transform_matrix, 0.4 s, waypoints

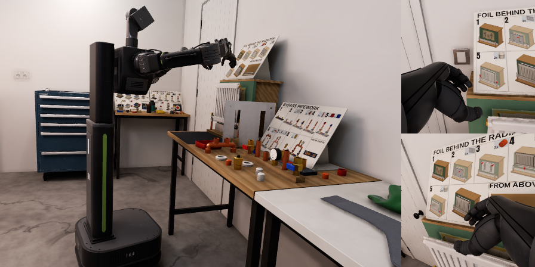R 616 -125 1252, 23 77 -60, 97 -17 16, 39, tips 13 13 104, 18 65 105, 3 65 105, -10 66 102, -23 67 92. L 651 117 1246, 38 -61 -70, -93 -23 -30, 39, tips 13 -13 104, 18 -65 105, 3 -65 105, -10 -66 102, -23 -67 92. Base. Camera -430 -1477 1078, 54 83 -16, 84 -54 7
right matrix: -0.024 0.972 0.235 0.616 0.621 -0.170 0.766 -0.125 0.784 0.164 -0.599 1.252; gripper: 0.039; thumb: 0.013 0.013 0.104; index: 0.018 0.065 0.105; middle: 0.003 0.065 0.105; ring: -0.010 0.066 0.102; little: -0.023 0.067 0.092
left matrix: -0.025 -0.926 0.377 0.651 -0.760 -0.227 -0.609 0.117 0.649 -0.301 -0.699 1.246; gripper: 0.039; thumb: 0.013 -0.013 0.104; index: 0.018 -0.065 0.105; middle: 0.003 -0.065 0.105; ring: -0.010 -0.066 0.102; little: -0.023 -0.067 0.092
base: 0.000 0.000 0.000

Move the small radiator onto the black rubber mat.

right matrix: 0.091 0.967 0.237 0.630 0.807 -0.211 0.551 -0.189 0.583 0.141 -0.800 1.181; thumb: 0.012 0.014 0.104
left matrix: -0.290 -0.948 0.133 0.668 -0.870 0.203 -0.449 -0.009 0.398 -0.246 -0.884 1.183; thumb: 0.012 -0.014 0.104; little: -0.023 -0.068 0.091
